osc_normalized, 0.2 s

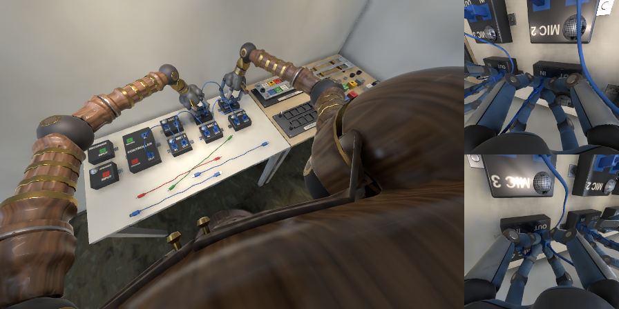R 771 -343 73, 5 40 -91, 69 65 33, 15, tips 0 -16 176, 19 -3 178, -3 18 178, -12 1 175. L 770 -185 75, 2 -41 -91, -68 66 -31, 19, tips 0 19 176, 20 3 177, -2 -20 177, -16 0 175. Base. Camera 96 -32 758, 42 -21 -88, -46 -89 0

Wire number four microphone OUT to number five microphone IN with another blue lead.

[0.000, 0.000, 0.000, 0.000, 0.000, 0.000, 0.99, 0.000, 0.000, 0.000, 0.000, 0.000, 0.000, 0.000, 0.000, 0.000, 0.000, 0.000, 0.000, 0.002, -0.001, 0.001, 0.000, 0.000, 0.000, 0.96, 0.000, 0.000, 0.000, 0.000, 0.000, 0.000, 0.000, 0.000, 0.000, 0.000, 0.000, 0.000, 0.000, 0.000, 0.000]
